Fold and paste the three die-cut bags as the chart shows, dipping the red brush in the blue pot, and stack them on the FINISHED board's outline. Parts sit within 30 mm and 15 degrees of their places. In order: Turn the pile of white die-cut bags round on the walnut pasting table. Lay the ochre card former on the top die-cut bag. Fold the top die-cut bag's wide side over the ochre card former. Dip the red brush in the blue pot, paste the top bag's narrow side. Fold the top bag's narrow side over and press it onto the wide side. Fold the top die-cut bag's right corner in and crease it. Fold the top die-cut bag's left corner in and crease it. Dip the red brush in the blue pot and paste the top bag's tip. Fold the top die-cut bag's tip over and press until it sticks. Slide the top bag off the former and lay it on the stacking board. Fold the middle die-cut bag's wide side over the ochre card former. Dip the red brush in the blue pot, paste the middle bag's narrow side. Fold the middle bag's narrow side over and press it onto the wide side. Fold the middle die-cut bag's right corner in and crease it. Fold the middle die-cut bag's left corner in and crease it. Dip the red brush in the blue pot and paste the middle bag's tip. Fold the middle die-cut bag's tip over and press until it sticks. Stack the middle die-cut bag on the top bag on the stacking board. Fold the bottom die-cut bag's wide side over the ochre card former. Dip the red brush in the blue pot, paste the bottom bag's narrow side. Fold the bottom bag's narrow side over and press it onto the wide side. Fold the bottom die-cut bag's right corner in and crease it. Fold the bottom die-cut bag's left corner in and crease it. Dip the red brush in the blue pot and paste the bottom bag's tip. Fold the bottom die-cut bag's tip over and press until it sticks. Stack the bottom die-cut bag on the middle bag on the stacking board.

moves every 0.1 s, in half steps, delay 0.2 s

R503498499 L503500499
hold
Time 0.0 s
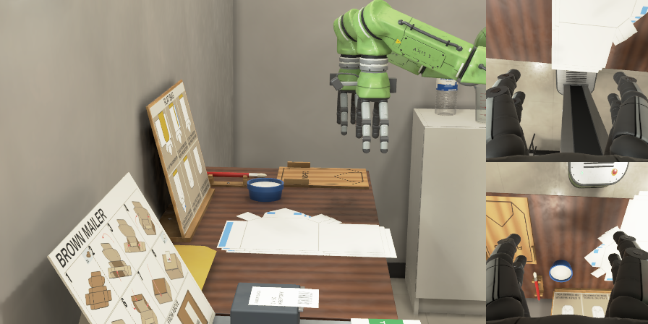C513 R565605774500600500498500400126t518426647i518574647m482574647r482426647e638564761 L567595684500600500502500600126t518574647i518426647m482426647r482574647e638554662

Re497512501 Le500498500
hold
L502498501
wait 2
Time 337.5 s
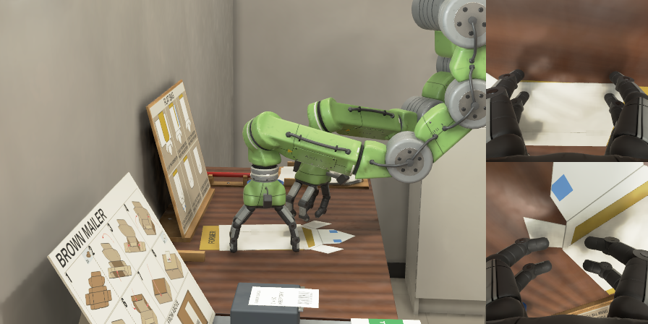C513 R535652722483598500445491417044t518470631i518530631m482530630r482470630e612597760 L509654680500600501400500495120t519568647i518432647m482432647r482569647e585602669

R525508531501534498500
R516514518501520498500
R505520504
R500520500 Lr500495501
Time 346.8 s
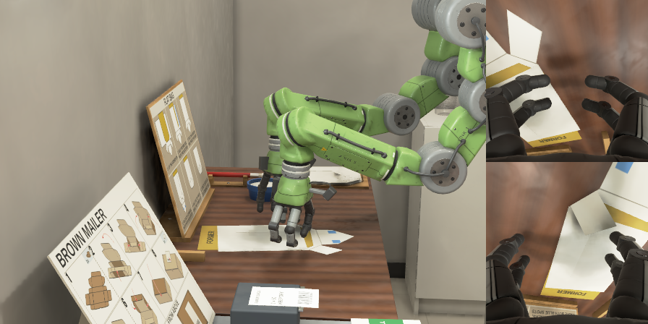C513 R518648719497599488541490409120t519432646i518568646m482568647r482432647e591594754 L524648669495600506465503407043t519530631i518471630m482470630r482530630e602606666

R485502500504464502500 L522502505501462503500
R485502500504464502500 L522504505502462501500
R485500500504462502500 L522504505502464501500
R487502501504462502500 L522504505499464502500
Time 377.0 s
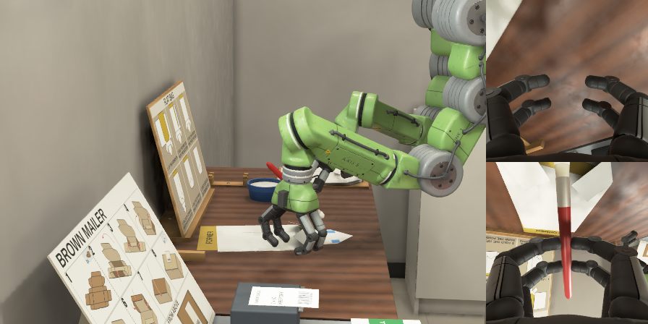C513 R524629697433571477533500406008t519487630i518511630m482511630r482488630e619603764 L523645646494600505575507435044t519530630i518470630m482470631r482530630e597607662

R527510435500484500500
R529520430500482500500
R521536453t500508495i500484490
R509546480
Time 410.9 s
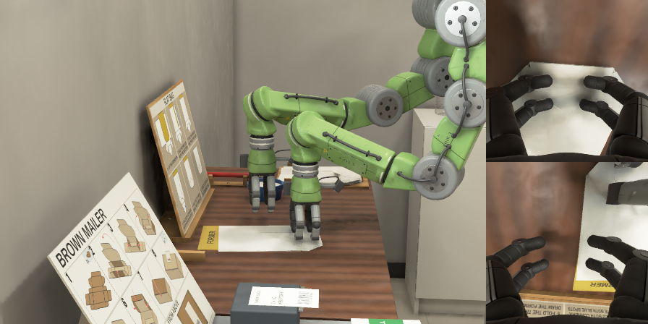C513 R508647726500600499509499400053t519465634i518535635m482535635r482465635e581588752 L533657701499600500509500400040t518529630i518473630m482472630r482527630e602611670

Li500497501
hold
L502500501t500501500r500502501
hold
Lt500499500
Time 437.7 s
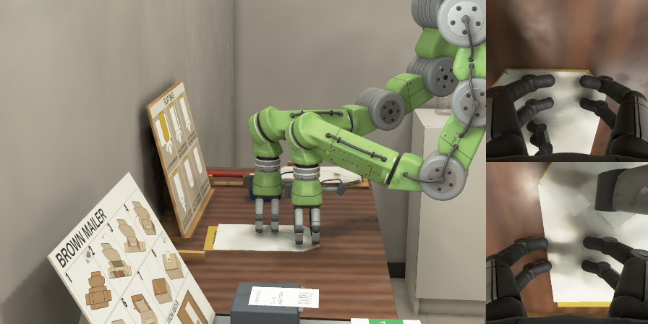C513 R512657714500600501498501400043t519469632i518528631m482528630r482470631e581589746 L534656692502600500499500400030t518523631i518477631m482474632r482527632e604611668

Lm500499501r500497499
L504502500
Lm500500501
hold
Lm500501501
L504500500m500502500
hold
L504500500m500502500
L503498499
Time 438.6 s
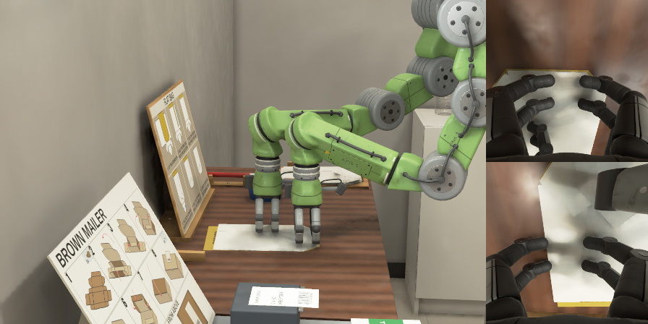C513 R512657714500600501498501400043t519469632i518528631m482528630r482470631e581589746 L534656692502600500498500400030t518523631i518477631m482475632r482524631e604611668

L502494501m500502500
L502490501m500501499
L502488501
L502486501
L502484501
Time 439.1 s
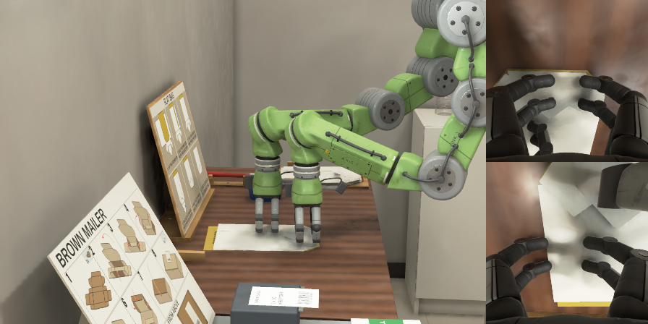C513 R512657714500600501498501400043t519469631i518528631m482528630r482470631e581589746 L534655692502600500498500400030t518523631i518477631m482477632r482524631e604610669

hold
L502496501
hold
hold
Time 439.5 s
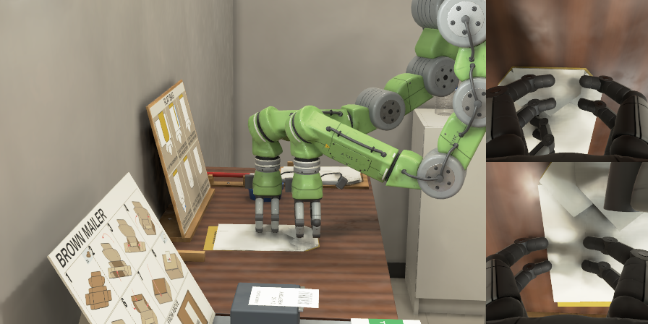C513 R512657714500600501498501400043t519469631i518528631m482528630r482470631e581589746 L534653692502600500498500400030t518523631i518477631m482477631r482524631e603610669

L506502501501500498500i500501499m500501499r500498499
L511506500500500496500t500496498i500507497m500507497r500492497
L513508499501500494500t500498500i500502500m500502500r500498500
L511510500501500494500t500497499i500505499m500505499r500495499
L508512501t500492497i500511495m500511495r500489495
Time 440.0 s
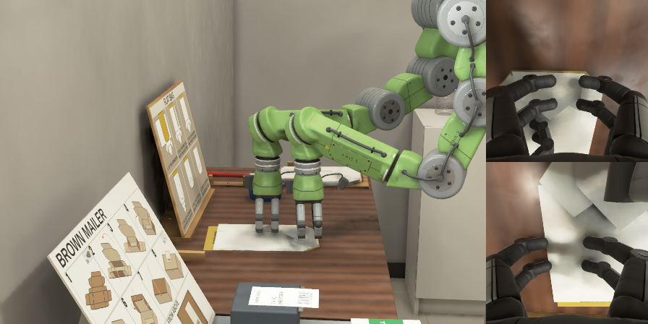C513 R512657714500600501498501400043t519469631i518528631m482528630r482470631e581589746 L535654692505600500498500400025t518521630i518480629m482481629r482519629e604610669

L504514502t500501500i500502500m500502500r500498500
L502512501t500502502i500496502m500495502r500504502
L502510501
L502510501t500501501m500495502r500505502
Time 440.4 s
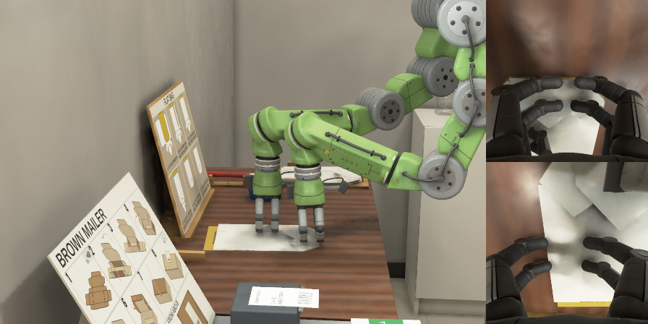C513 R512657714500600501498501400043t519469631i518528631m482528630r482470631e581589746 L536656692507600500498500400016t518518629i518486628m482487627r482514628e604610669

L503512499i500498501m500496502r500504502
Lm500496503r500504503
Lm500495503r500505503
Lm500495504r500506504
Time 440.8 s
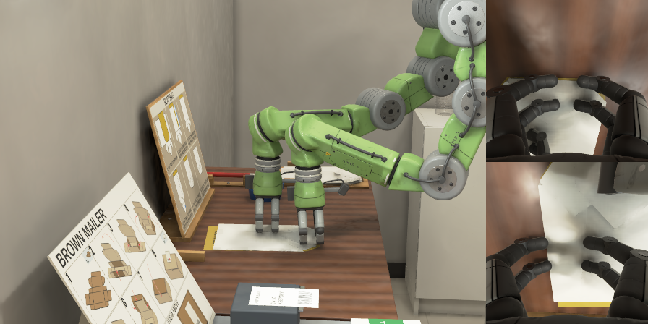C513 R512657714500600501498501400043t519469632i518528631m482528630r482470631e581589746 L536657692506600500498500400023t518520630i518480630m482483628r482517628e604610668

Lm500494505
Lr500507505
Lm500493505r500508505
Li500499501m500492506
Lm500491506r500509506
hold
Lm500490506r500510506
Lm500490506r500510506
Lm500489506r500511506
hold
Lm500488506r500511506
Lr500512507
hold
Lm500488507
Lr500512506
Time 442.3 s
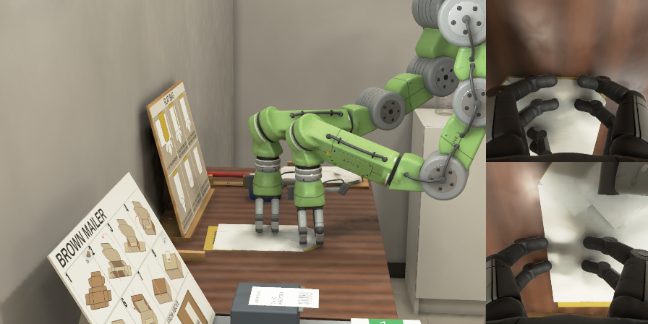C513 R512657714500600501498501400043t519469632i518528631m482528630r482470631e581589746 L536657692505600500498500400024t518520631i518480631m482481630r482519630e604610668

hold
Lm500488506r500513506
hold
hold
hold
hold
hold
Lm500488506
hold
hold
hold
Lr500513507
hold
hold
Lm500488506
hold
hold
Lm500488506
Lr500512506
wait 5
Lm500489506
hold
hold
L505512498
L505510498
L505508498
L505506498
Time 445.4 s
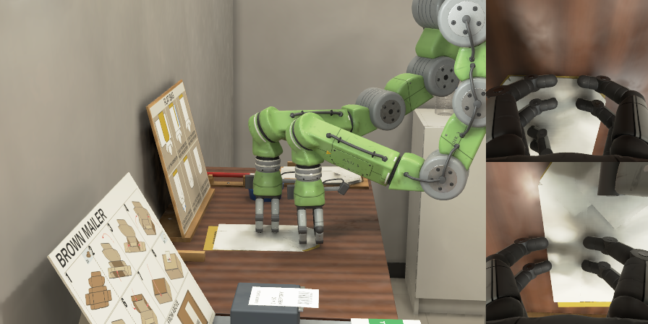C513 R512657714500600501498501400043t519469632i518528631m482528630r482470631e581589746 L536657692505600500498500400024t518520631i518480631m482479631r482521631e604610668

Lr500509504
L507506499m500492503
Lm500493503r500506503
Lm500495502
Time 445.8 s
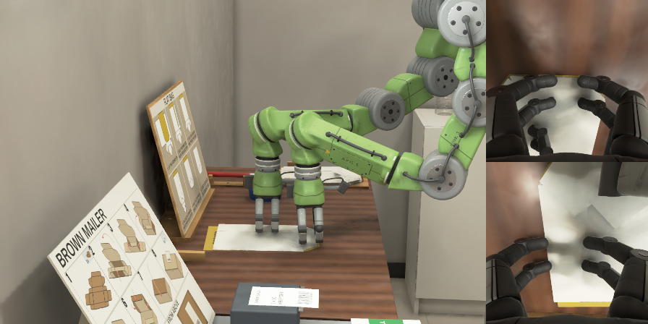C513 R512657714500600501498501400043t519469632i518528631m482528630r482470631e581589746 L536656692505600500498500400024t518520631i518480631m482477633r482524633e604610668

L504506500m500496502r500503502
L504504500m500497501r500502501
Lm500498501r500501501
L504504500m500499500
L504502500m500501500r500499500
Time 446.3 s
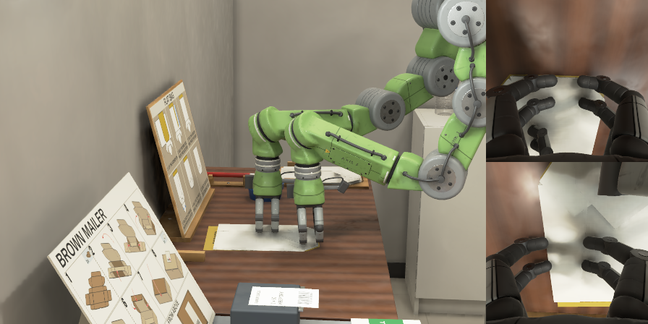C513 R512657714500600501498501400043t519469632i518528631m482528630r482470631e581589746 L536656692506600500498500400024t518520631i518480631m482475633r482525633e604610669

hold
L504500500m500502499r500498499
Lm500503499r500497499
L503496499m500503499r500497499
L502490501m500503499r500497499
L502486501m500502499r500498499
L502484501r500499499
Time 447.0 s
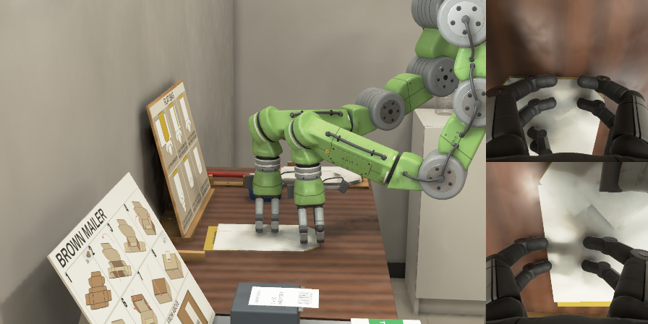C513 R512657714500600501498501400043t519469631i518528631m482528630r482470631e581589746 L537656692507600500498500400024t518520631i518480631m482478632r482522632e604610668

L502488501
hold
hold
hold
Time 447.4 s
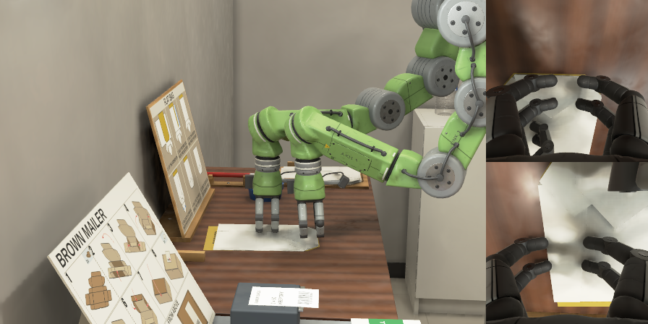C513 R512657714500600501498501400043t519469631i518528631m482528630r482470631e581589746 L536653692507600500498500400024t518520631i518480631m482480631r482520631e603609669

L502492486
L501486468499502502500
L498478446
L496472432498502504500
R502496501502500501500 L492470426498502504500
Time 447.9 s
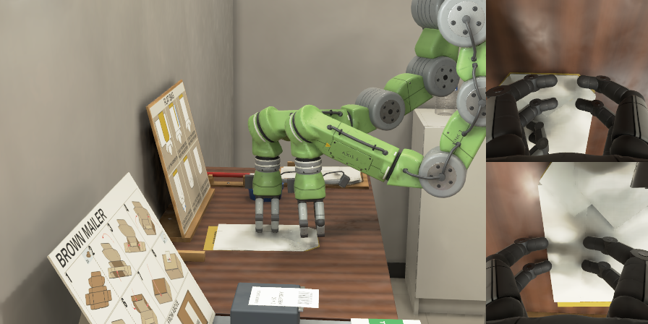C513 R512657714500600501498501400043t519469631i518528631m482528630r482470631e581589746 L536652688506600500498500400024t518520631i518480631m482480631r482520631e604609668

R502494501504500500500 L490472425498504504500
R502490501 L487472426499504502500
R502488501 L485472425499504502500
R505482502 L485472425498502504500
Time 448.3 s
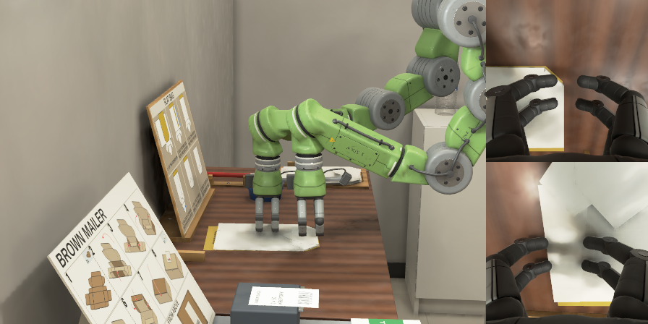C513 R512657714500600503498503400043t519469631i518528631m482528630r482470631e581589746 L534646673504600500496500400024t518520631i518480631m482480631r482520631e605606667

R512478508497500501500 L485472425498502504500
R519480511 L487470426498504504500
R522482514 L488470429498504504500
R515490511 L491476443498502504500
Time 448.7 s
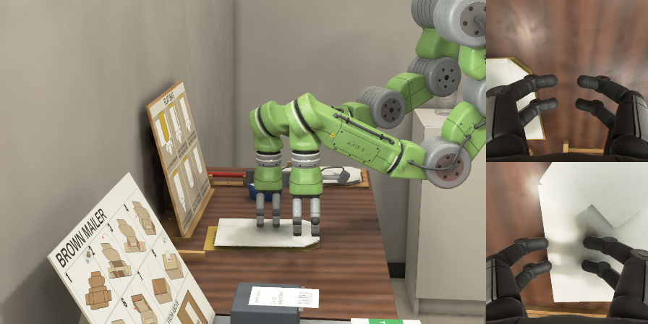C513 R513653714500600503498503400043t519469631i518528631m482528631r482470631e582588746 L531640657502600500494501400024t518520631i518480631m482480631r482520631e602603665

R506496505 L492484459
L495490478
hold
hold
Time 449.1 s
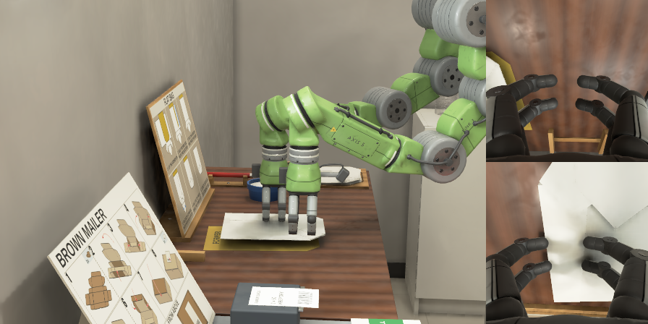C513 R516651716500600502498502400043t519469631i518528631m482528631r482470631e585589748 L528635644500600500492500400024t518520631i518480631m482480631r482520631e598599663

hold
hold
hold
hold
